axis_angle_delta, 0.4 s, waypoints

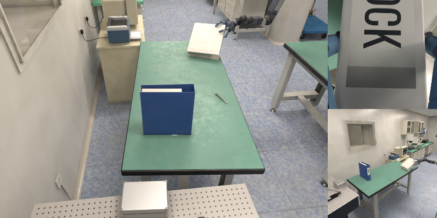R 502 -327 174, 78 -50 -37, 11 -47 88, 98, tips 0 -60 146, 54 7 146, 6 53 146, -53 -6 146. Base. Camera 2455 731 1049, -58 -51 -64, -66 75 0

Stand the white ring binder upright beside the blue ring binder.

position: 3.0 -2.1 5.0; rotation: -0.42 0.85 0.33 16.2; gripper: 8.2; thumb: 0.0 2.9 -0.4; index: -4.1 -3.0 -1.5; middle: -1.9 -4.1 -1.3; ring: 4.3 2.5 -1.6
base: 0.0 0.0 0.0
